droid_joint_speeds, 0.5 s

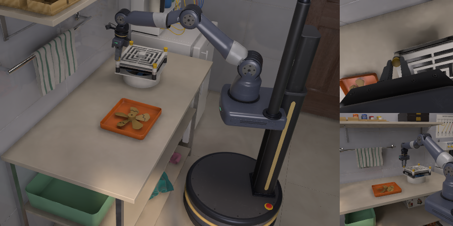R joints 11 63 31 0 77 0, 723 -129 166, 14 -2 -99, -20 -98 0, 22. Torso joints 502. Base. Camera 402 1614 1087, 1 -81 -58, -100 -6 7

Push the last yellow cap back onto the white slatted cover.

[0.00, 0.02, 0.05, 0.00, -0.07, 0.00, 1.00, -0.001, 0.000, 0.000, 0.000]
